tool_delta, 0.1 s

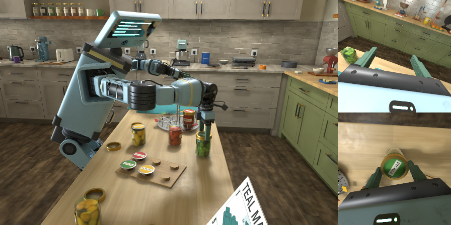R 167 448 1012, 0 100 0, 19 0 -98, 71. L 150 303 1688, 95 27 13, 13 1 -99, 94. Base. Camera 553, 0 32 95, 100 -1 0

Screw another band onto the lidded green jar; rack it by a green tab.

R499500501501500555487 L500500500 B500500500
